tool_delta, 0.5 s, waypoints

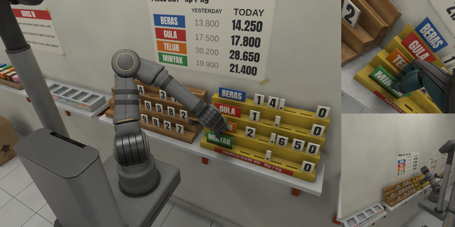R 138 655 750, 3 100 7, 57 -7 82, 0, tips 13 30 104, 14 45 106, 6 36 60. Base. Camera 1585, -5 57 82, 100 9 0

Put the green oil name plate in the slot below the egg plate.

R500499509500500500501t500501500i500498499m500500500 B500500500
